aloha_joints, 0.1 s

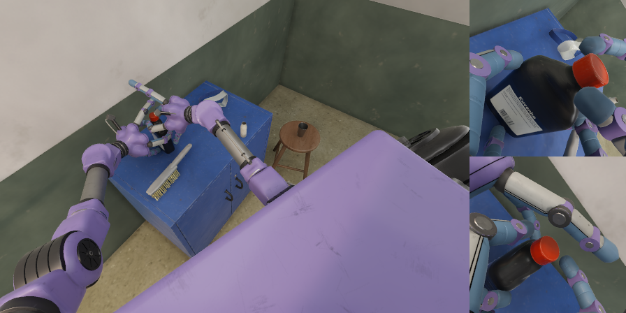R joints 16 4 79 66 -50 49, 783 -153 193, 78 51 -38, 55 -84 0, 54, tips 0 -37 179, 146 0 158, 0 37 179, -144 0 159. L joints 43 -15 26 81 -50 96, 783 -144 128, 46 -81 -37, 19 -32 93, 195, tips 0 130 169, 56 1 184, 0 -112 178, -58 0 183. Camera 79 -41 839, 47 -33 -82, -57 -82 0
[0.749, -0.254, 0.445, 1.417, -0.874, 1.683, 1.00, 0.000, 0.130, 0.169, 0.056, 0.001, 0.184, 0.000, -0.112, 0.178, -0.058, 0.000, 0.183, 0.287, 0.063, 1.373, 1.151, -0.873, 0.848, 0.28, 0.000, -0.037, 0.179, 0.146, 0.000, 0.158, 0.000, 0.037, 0.179, -0.144, 0.000, 0.159]

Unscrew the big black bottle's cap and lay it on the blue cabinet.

[0.752, -0.253, 0.440, 1.419, -0.873, 1.681, 1.00, 0.000, 0.129, 0.169, 0.045, 0.000, 0.182, 0.000, -0.112, 0.178, -0.046, 0.000, 0.181, 0.299, 0.076, 1.355, 1.203, -0.899, 0.817, 0.27, 0.000, -0.034, 0.179, 0.146, 0.000, 0.157, 0.000, 0.034, 0.179, -0.147, 0.000, 0.157]
